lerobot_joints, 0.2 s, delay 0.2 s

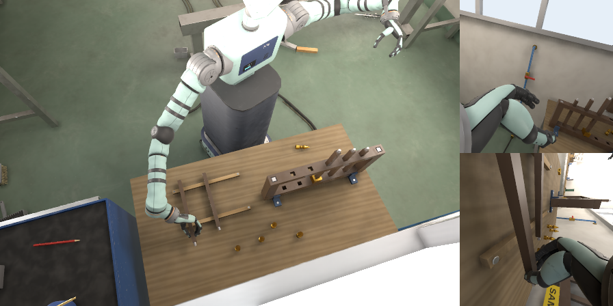R joints 14 58 15 55 125 -75 -112, 486 -617 49, 67 -24 -71, 34 94 0, 12, tips 13 27 105, 18 51 104, 4 51 103. L joints -3 71 46 114 129 -78 74, 409 386 384, 22 -84 -50, -97 -26 0, 56, tips 13 -5 104, 18 -74 106, 4 -74 105. Torso joints 249. Base. Camera 710 -614 1224, -33 26 -91, 60 80 1
{"right_j1.pos": 14.3, "right_j2.pos": 57.6, "right_j3.pos": 15.0, "right_j4.pos": 54.6, "right_j5.pos": 124.8, "right_j6.pos": -75.3, "right_j7.pos": -111.6, "right_grip.pos": 14, "right_thumb_x.pos": 12.5, "right_thumb_y.pos": 27.2, "right_thumb_z.pos": 104.8, "right_index_x.pos": 18.4, "right_index_y.pos": 51.4, "right_index_z.pos": 103.7, "right_middle_x.pos": 3.7, "right_middle_y.pos": 51.2, "right_middle_z.pos": 102.6, "left_j1.pos": -3.1, "left_j2.pos": 71.2, "left_j3.pos": 45.6, "left_j4.pos": 113.8, "left_j5.pos": 129.1, "left_j6.pos": -77.5, "left_j7.pos": 74.0, "left_grip.pos": 70, "left_thumb_x.pos": 12.6, "left_thumb_y.pos": -4.9, "left_thumb_z.pos": 104.4, "left_index_x.pos": 18.1, "left_index_y.pos": -74.0, "left_index_z.pos": 105.8, "left_middle_x.pos": 3.6, "left_middle_y.pos": -73.8, "left_middle_z.pos": 105.3, "t1.pos": 248.5, "forward.pos": 0.0, "left.pos": 0.0, "turn_left.pos": 0.0}

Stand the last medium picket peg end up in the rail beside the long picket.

{"right_j1.pos": 6.3, "right_j2.pos": 65.2, "right_j3.pos": 19.1, "right_j4.pos": 68.4, "right_j5.pos": 128.2, "right_j6.pos": -75.5, "right_j7.pos": -99.4, "right_grip.pos": 0, "right_thumb_x.pos": 12.7, "right_thumb_y.pos": 38.2, "right_thumb_z.pos": 101.7, "right_index_x.pos": 18.4, "right_index_y.pos": 46.1, "right_index_z.pos": 101.9, "right_middle_x.pos": 3.6, "right_middle_y.pos": 46.8, "right_middle_z.pos": 101.0, "left_j1.pos": -3.1, "left_j2.pos": 71.2, "left_j3.pos": 45.6, "left_j4.pos": 113.8, "left_j5.pos": 129.1, "left_j6.pos": -77.5, "left_j7.pos": 74.0, "left_grip.pos": 70, "left_thumb_x.pos": 12.6, "left_thumb_y.pos": -5.2, "left_thumb_z.pos": 104.4, "left_index_x.pos": 18.1, "left_index_y.pos": -73.8, "left_index_z.pos": 105.8, "left_middle_x.pos": 3.6, "left_middle_y.pos": -73.6, "left_middle_z.pos": 105.3, "t1.pos": 248.5, "forward.pos": 0.0, "left.pos": -0.1, "turn_left.pos": 0.0}
